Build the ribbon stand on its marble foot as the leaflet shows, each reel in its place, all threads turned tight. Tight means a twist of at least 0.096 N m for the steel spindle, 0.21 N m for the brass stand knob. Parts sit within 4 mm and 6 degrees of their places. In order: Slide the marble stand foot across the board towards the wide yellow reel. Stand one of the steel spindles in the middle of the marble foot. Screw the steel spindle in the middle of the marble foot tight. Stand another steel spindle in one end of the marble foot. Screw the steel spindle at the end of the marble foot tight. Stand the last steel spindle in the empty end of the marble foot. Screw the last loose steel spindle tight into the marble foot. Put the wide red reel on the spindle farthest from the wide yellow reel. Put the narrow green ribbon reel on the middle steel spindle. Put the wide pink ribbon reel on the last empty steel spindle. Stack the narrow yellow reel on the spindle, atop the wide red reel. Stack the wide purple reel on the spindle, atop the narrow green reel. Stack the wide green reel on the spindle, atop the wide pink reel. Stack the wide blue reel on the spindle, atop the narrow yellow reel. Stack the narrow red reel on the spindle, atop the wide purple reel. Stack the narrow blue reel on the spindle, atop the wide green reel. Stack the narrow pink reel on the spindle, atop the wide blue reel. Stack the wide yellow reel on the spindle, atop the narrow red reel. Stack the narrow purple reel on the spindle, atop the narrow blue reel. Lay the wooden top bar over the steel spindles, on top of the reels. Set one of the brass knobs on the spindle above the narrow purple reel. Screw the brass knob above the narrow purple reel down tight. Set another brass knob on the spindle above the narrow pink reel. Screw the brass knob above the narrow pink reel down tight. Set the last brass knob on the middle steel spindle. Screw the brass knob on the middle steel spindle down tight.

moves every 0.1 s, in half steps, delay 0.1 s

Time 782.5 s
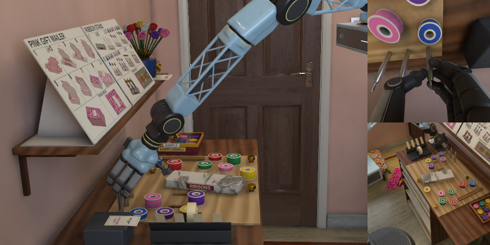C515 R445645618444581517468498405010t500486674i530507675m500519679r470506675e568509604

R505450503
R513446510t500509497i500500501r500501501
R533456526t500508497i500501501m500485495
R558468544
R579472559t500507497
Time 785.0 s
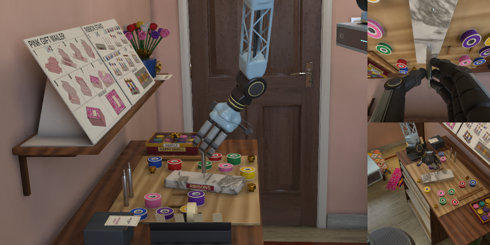C515 R513632670444581517468498405011t500482676i530511677m500517679r470511677e566468617

R501514503
R501516498
R504516498
R503514499
hold
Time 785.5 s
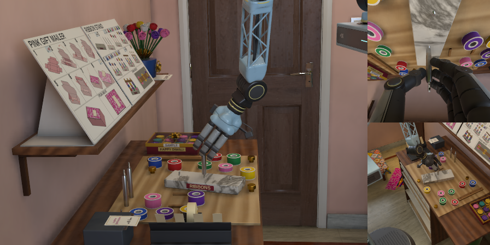C515 R513635671444581517468497405011t500482676i530511677m500517679r470511677e564471618

Rm500493497
Rt500505498
R500506500t500504499m500494498
Rt500501500m500498500
R500504500t500499500m500500501
Rt500499500i500501500r500501500
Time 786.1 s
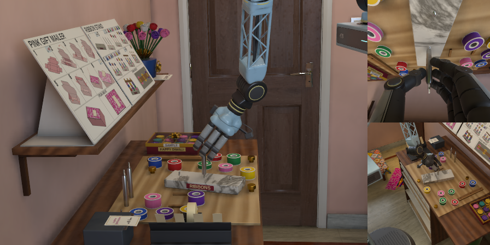C515 R514636671444581517468497405012t500482676i530511677m500517679r470511677e564472618

Rt500499500i500502500m500500499r500502500
Rt500499500m500501499r500502500
Rt500497500i500504500m500503499r500504500
Rt500493499i500508500m500506499r500509500
Ri500510501m500507500r500510501
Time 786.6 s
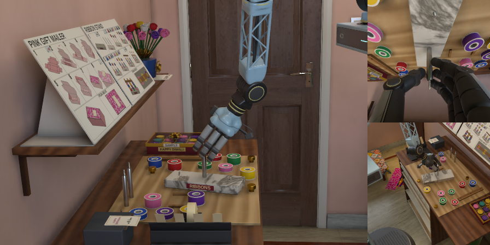C515 R513636671444581516468497405017t500480677i530513677m500520679r470513677e564472618

Ri500508501m500504500r500508501
Rt500498500m500501500
Rm500499499
Rm500499500
R498500499498496492500i500501500m500499500r500501500
